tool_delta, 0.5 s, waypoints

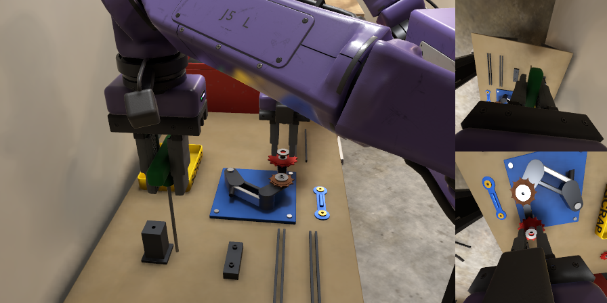R 99 426 720, 0 100 0, -99 0 14, 24. L -78 275 398, 0 100 0, -99 0 15, 21. Base. Camera 506, -2 51 86, 100 3 0

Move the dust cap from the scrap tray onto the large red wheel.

R500500507500500500476 L500500500500500500479 B500500500
